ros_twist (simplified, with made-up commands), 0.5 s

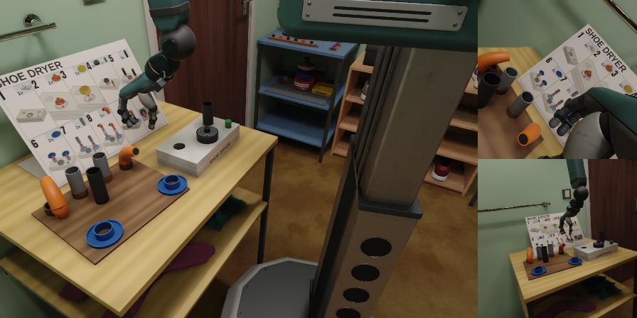R 484 -15 162, 0 0 -100, 100 -7 0, 40, tips 15 19 124, 24 74 125, 6 74 125. Base. Camera 104 637 577, 15 -79 -59, -98 -20 2

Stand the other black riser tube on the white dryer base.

twist: {linear: {x: 0.093, y: 0.195, z: -0.021}, angular: {x: 0.00, y: 0.00, z: 0.42}}
gripper: {position: 0.040}
thumb: {thumb_x: 0.000, thumb_y: 0.000, thumb_z: 0.000}
index: {index_x: 0.000, index_y: 0.000, index_z: 0.000}
middle: {middle_x: 0.000, middle_y: 0.000, middle_z: 0.000}
cmd_vel: {linear: {x: 0.000, y: 0.000}, angular: {z: 0.000}}
